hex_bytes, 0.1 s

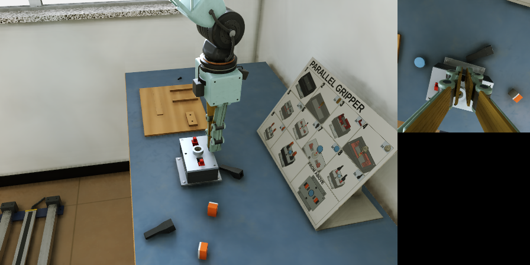R 50 612 762, 0 100 0, 33 0 -95, 7. Camera 710, 1 60 80, 100 -1 0

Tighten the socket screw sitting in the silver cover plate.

8008198008018009FFFFF
